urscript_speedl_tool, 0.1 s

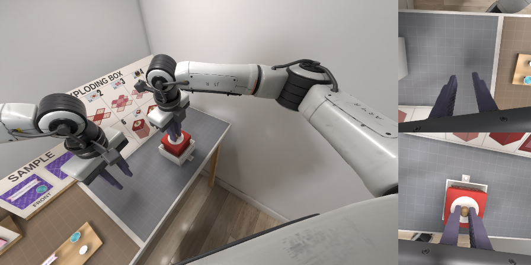R -87 405 348, -3 99 15, 54 -11 83, 17. L -234 425 189, 0 100 0, -38 0 -92, 33. Base. Head -16 48. Camera 524, 0 74 67, 100 0 0

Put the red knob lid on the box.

speedl(in_tool([0.017, 0.022, 0.003, 0.00, 0.00, 0.00]), a=5) # right
rq_move(236) # right
speedl(in_tool([0.000, 0.000, 0.000, 0.00, 0.00, 0.00]), a=5) # left
rq_move(190) # left
set_base([0.000, 0.000, 0.00])
set_head([0.00, 0.00])
